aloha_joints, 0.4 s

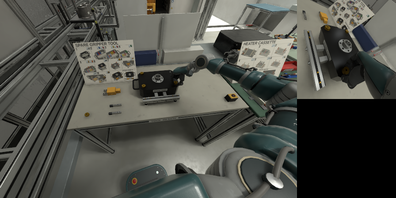R joints 77 76 -84 93 99 -48 -19, 552 -350 955, 0 2 -100, 86 51 1, 17, tips 12 25 124, 17 68 126, 7 45 70, -10 42 62, -22 40 56. Torso joints 707. Base. Head -17 52. Camera 124 -27 1422, 59 -18 -79, -29 -96 0
[1.340, 1.331, -1.458, 1.628, 1.725, -0.832, -0.328, 0.17, 0.012, 0.025, 0.124, 0.017, 0.068, 0.126, 0.007, 0.045, 0.070, -0.010, 0.042, 0.062, -0.022, 0.040, 0.056, 0.707, 0.000, 0.000, 0.000, -0.295, 0.908]

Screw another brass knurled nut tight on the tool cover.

[1.340, 1.330, -1.458, 1.627, 1.725, -0.833, -0.328, 0.02, 0.000, 0.036, 0.124, 0.029, 0.058, 0.125, 0.007, 0.045, 0.070, -0.010, 0.042, 0.063, -0.021, 0.040, 0.055, 0.707, 0.000, 0.000, 0.000, -0.294, 0.908]
